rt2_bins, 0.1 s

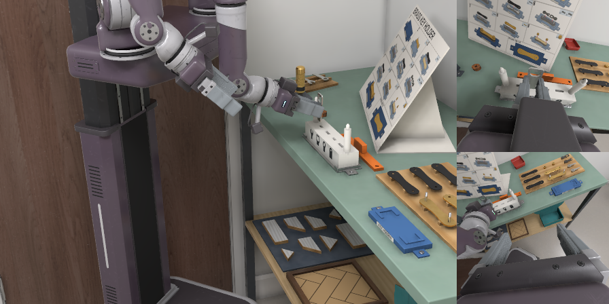R 326 -212 229, 58 40 -71, 54 -84 -3, 94. L 397 78 109, 65 63 -43, 68 -73 -3, 17. Base. Camera 976 -1381 737, -45 79 -43, 88 48 -4

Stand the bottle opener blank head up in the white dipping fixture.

0 128 128 128 128 128 128 0 132 131 124 129 128 128 255 128 128 128
